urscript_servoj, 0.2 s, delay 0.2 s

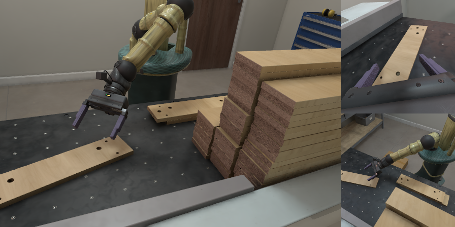R joints -49 59 -48 102 163 28 56, 724 157 941, 87 4 -50, 5 -100 2, 110. Torso joints 652. Camera 1278 543 1402, -83 -24 -51, -34 93 10
servoj([-0.8533, 1.0363, -0.8443, 1.7785, 2.8443, 0.4833, 0.9790])
rq_move(0)
set_torso([0.652])

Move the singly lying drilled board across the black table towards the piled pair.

servoj([-0.8091, 1.1547, -0.8508, 1.4482, 2.8054, 0.0174, 1.2557])
